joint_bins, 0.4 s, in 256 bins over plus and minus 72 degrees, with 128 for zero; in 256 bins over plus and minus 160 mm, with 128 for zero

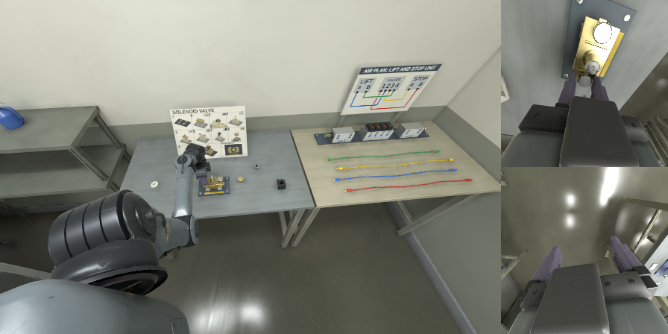R joints -30 98 12 120 -71 -3 122, 330 -457 262, 0 0 -100, 0 -100 0, 94. L joints 5 13 76 79 -33 -94 -57, 202 685 77, 0 0 -100, -23 -97 0, 31. Torso joints 632. Base. Head 66 52. Camera 191 69 899, 25 57 -78, 91 -41 0

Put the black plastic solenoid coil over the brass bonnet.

128 128 128 128 128 128 128 255 132 127 131 135 124 120 123 85 128 128 128 128 128 128
